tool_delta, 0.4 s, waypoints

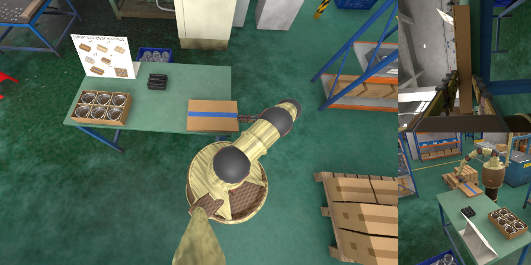R 294 1004 526, -100 5 4, 5 100 -1, 33. Base. Camera 1022, 0 92 39, 100 0 0

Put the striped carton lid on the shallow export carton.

R501488499500500500467 B500500500
